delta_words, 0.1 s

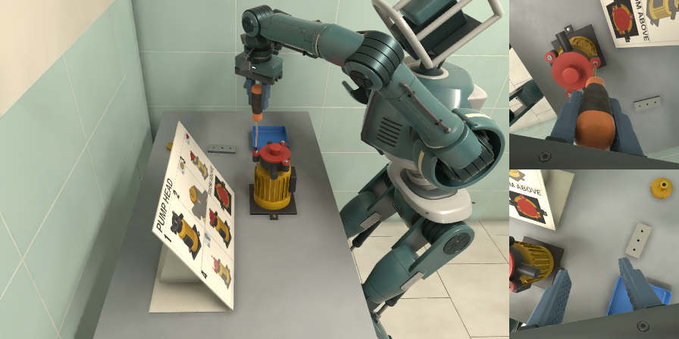R 9 529 1136, -35 91 -22, -53 0 85, 56. L 22 471 933, 3 100 7, -84 -1 55, 29. Base. Camera 808, 2 59 80, 100 -3 0

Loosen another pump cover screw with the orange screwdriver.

R right 0 tipaway 0 L down 5 away 1 ccw 32 tipright 1 close 29
